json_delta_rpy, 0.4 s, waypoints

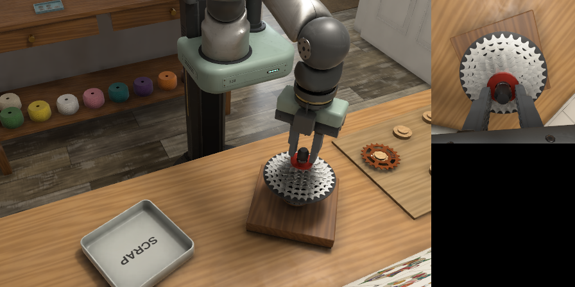R 646 -124 164, 0 0 -100, 78 62 0, 29. Base. Camera 1123 -512 711, -68 30 -66, 41 91 0

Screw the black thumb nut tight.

{"arm": {"position": {"x": 0.2, "y": 0.2, "z": 0.0}, "rotation": {"roll": 0.4, "pitch": -0.3, "yaw": 18.1}, "grip": 0.00}}
